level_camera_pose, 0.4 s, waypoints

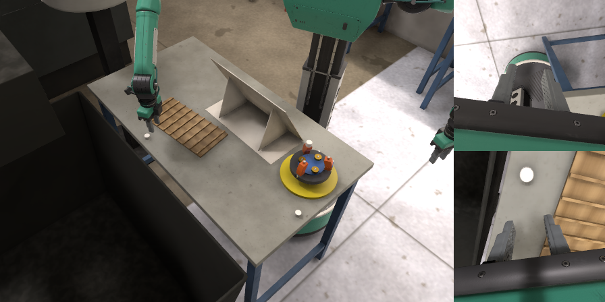R -296 1063 1037, 2 100 -1, 33 0 94, 40. L 740 1017 828, 0 100 0, -92 0 -39, 35. Base. Camera 2023, 0 76 65, 100 1 0
R426766509502600499533500594040 L685754457500600500408500461035 B500500500

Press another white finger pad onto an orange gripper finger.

R414776514501600499534501594040
